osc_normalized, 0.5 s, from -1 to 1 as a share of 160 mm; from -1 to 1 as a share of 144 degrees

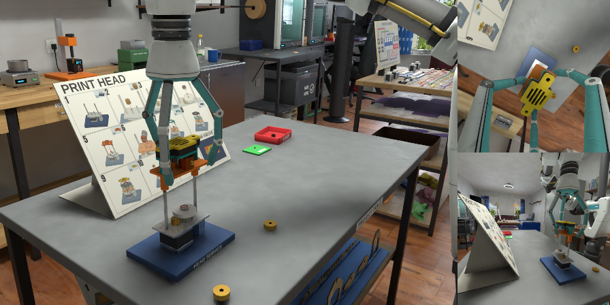R 450 232 164, 0 0 -100, -99 -13 0, 81, tips 0 -25 200, 50 29 200, -50 30 200. Base. Camera -46 624 415, 65 -68 -34, -72 -69 0

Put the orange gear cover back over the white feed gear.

[-0.001, 0.003, -0.108, 0.000, 0.000, 0.000, 0.24, 0.000, 0.000, 0.000, 0.000, 0.000, 0.000, 0.000, 0.000, 0.000, 0.000, 0.000, 0.000]
